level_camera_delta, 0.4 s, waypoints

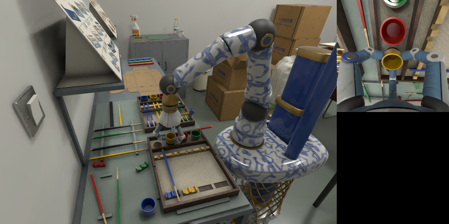R 8 520 601, 2 100 3, -22 3 -97, 40, tips 0 -30 133, 24 13 133, -23 13 133. Base. Camera 569, 0 54 84, 100 0 0

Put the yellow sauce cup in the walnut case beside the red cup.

R500507501499500500485t500503499i494497498m506497497
